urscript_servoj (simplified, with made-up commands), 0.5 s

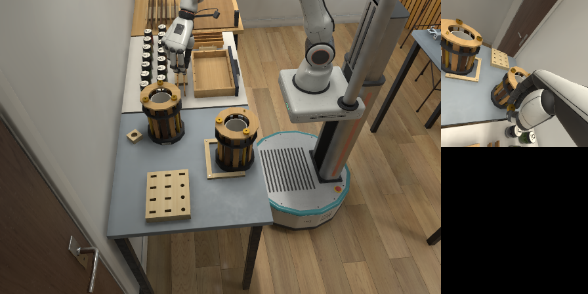R joints 14 16 97 23 71 -113, 633 2 1059, 3 1 -100, 51 86 2, 14, tips 21 47 176, 34 83 178, 9 82 178, -14 61 80, -31 59 72. Torso joints 528. Base. Camera 592 1176 1950, -6 -63 -77, -100 10 0
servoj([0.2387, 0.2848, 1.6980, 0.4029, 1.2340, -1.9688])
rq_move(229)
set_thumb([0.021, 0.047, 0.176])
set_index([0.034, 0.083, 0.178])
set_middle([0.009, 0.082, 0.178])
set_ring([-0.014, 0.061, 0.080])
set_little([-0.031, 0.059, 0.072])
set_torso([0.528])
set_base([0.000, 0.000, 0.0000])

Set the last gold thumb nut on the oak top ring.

servoj([0.0881, 0.1618, 1.8102, 0.3115, 1.4329, -2.1818])
rq_move(254)
set_thumb([0.022, 0.058, 0.173])
set_index([0.032, 0.077, 0.177])
set_middle([0.008, 0.078, 0.176])
set_ring([-0.014, 0.062, 0.079])
set_little([-0.030, 0.059, 0.072])
set_base([0.000, 0.000, -0.0001])
